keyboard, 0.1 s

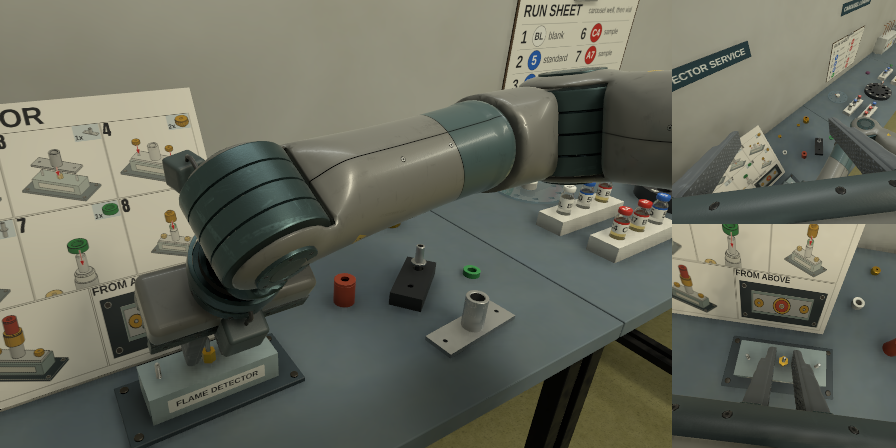R -120 345 391, -30 82 49, 85 0 52, 23. L -98 -188 319, 13 55 82, 99 -6 -12, 128. Camera 402, 1 46 89, 100 -3 0

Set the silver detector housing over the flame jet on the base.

R> r7
